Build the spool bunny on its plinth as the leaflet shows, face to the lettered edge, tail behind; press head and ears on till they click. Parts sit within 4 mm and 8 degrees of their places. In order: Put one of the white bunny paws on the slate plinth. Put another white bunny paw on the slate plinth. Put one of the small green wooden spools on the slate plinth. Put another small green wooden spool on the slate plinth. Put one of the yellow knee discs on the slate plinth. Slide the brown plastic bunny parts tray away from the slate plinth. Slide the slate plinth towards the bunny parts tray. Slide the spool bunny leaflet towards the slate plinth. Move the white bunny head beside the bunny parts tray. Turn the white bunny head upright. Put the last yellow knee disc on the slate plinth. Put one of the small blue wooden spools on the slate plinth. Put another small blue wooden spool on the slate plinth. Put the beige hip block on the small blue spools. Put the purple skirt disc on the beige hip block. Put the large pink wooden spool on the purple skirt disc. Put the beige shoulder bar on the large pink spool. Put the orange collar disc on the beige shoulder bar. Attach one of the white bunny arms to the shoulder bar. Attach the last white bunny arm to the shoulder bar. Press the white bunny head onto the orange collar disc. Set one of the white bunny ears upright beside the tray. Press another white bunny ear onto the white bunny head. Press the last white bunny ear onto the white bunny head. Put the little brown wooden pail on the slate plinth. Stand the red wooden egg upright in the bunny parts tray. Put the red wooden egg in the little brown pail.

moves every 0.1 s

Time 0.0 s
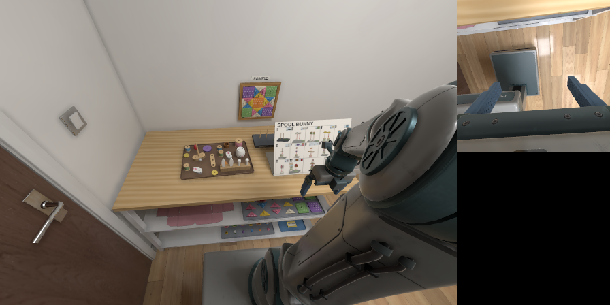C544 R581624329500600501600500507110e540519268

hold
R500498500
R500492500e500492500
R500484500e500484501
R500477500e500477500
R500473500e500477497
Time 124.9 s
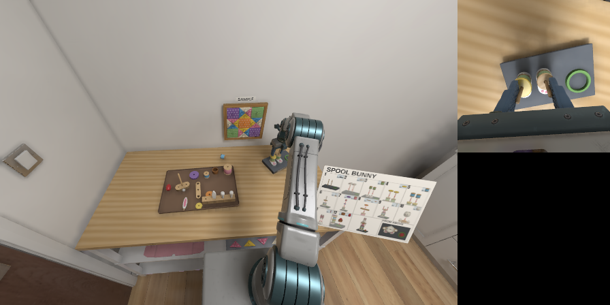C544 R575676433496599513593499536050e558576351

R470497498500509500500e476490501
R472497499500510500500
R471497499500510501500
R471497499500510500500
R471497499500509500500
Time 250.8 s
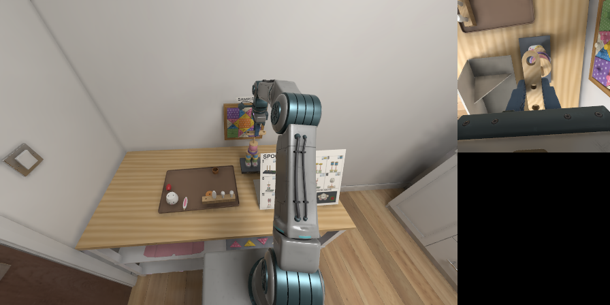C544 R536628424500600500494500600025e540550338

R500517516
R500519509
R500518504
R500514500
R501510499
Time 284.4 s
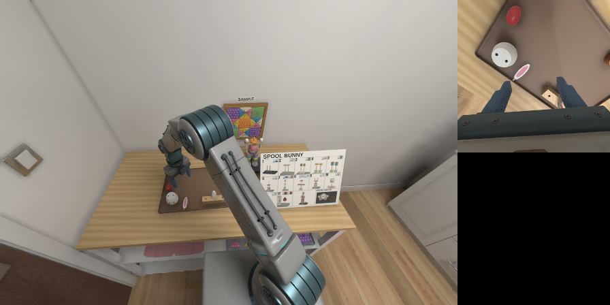C544 R440663369502600498562500578074e486551320

R457524476502503502500
R467530481501503502500
R481528490
R492523496
R498514499
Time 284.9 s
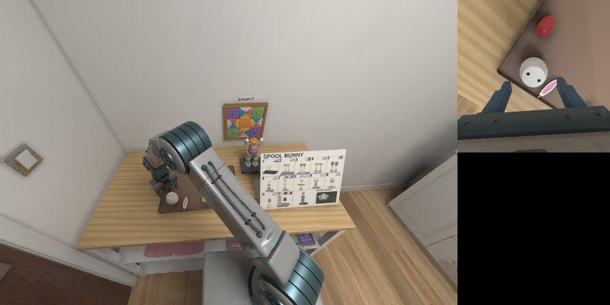C544 R425675361500600500566500576074e476560318

R500508499
R500503500
hold
hold
hold
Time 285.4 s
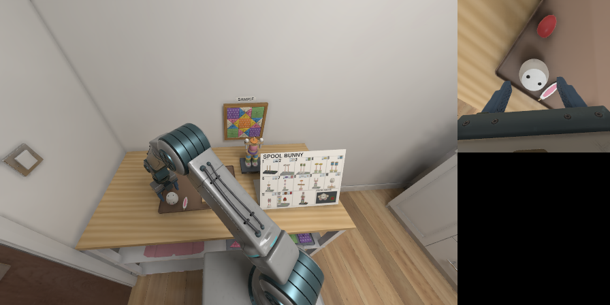C544 R425678361500600500565500576074e475561319

R500508500
R500517501
R500525500
R500526500
R501523499
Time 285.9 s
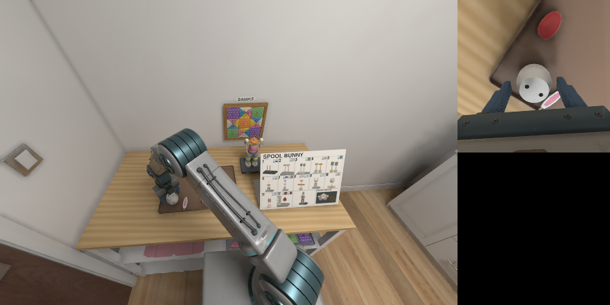C544 R425687361500600500565500576074e473567321

R500518500
R500510500
hold
hold
R501500500500500500460
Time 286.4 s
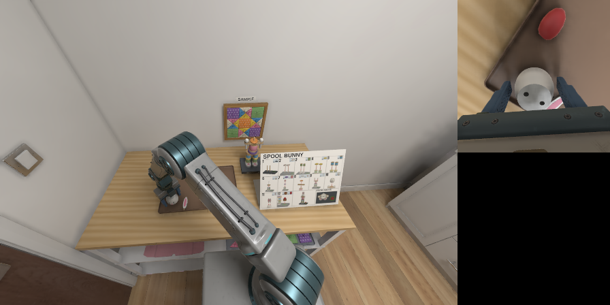C544 R425691361500600500565500576074e471570322

R500500500500500500460
R500500500500500500460
R500500500500500500490
R501500500500500500490
R501500500500500500490
hold
R500500500
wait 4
R500494500
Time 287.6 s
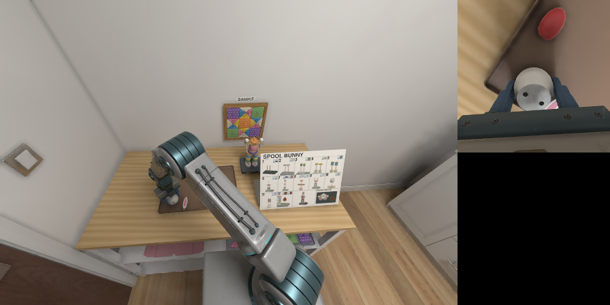C544 R425691361500600500565500576059e471570322

R501487501
R508478505
R517472511
R530470520500501500500
R539470526
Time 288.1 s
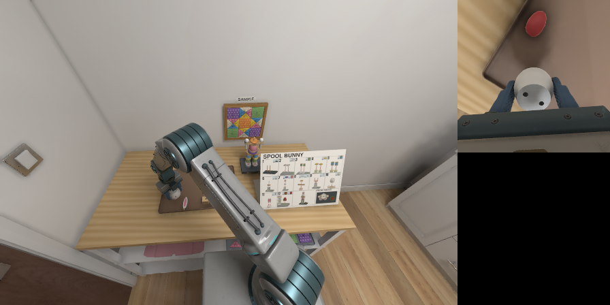C544 R429682364500600500565500576059e478562322

R545472529499501500500
R545472530499501500500
R546472530
R546472530500501500500e527483504
R546473529500502500500e526485503
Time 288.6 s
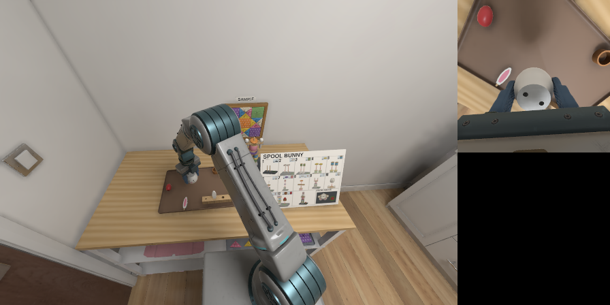C544 R454667380500600500567500574059e493552326

R545473530
R545473530
R546472530500501500500
R546472529
R546473530500502500500
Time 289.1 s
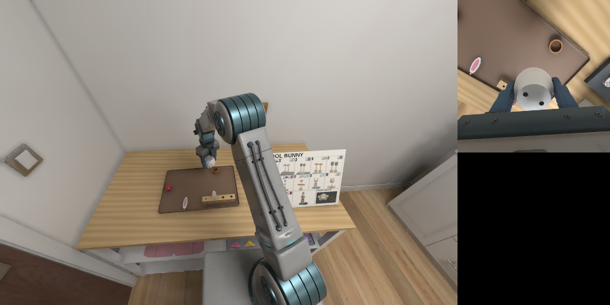C544 R477653395499600500569501573059e507547328

R545473530
R545472530
R546472530500501499500
R546473530500502499500
R546474530
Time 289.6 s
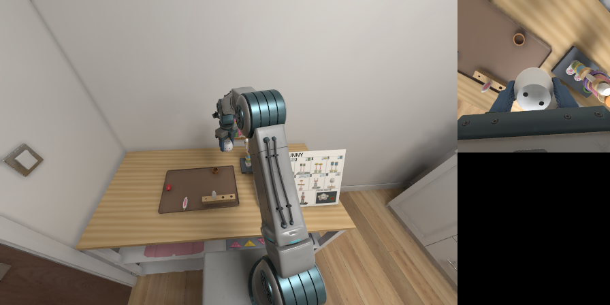C544 R498641408500600500570500571059e518546332

R545473530
R546472529500501500500
R545473529500502500500
R543475528
R539479526
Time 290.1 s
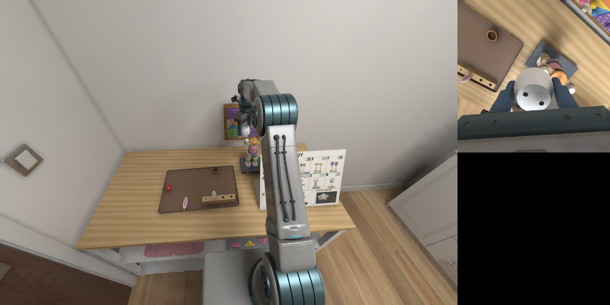C544 R522626424500600499572500570059e528552339

R528492518
R516505510
R506509504500501500500
R503505502
R502502501
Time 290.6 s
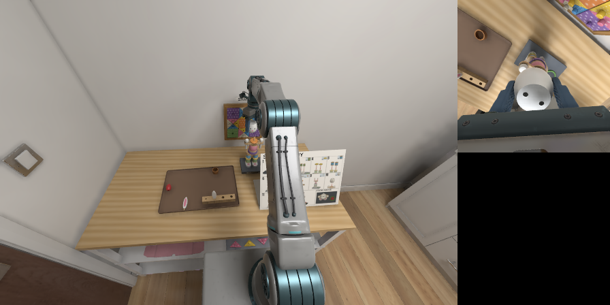C544 R531625430500600500572500569059e532557343

hold
hold
hold
R507503495
R513506491
R515510491
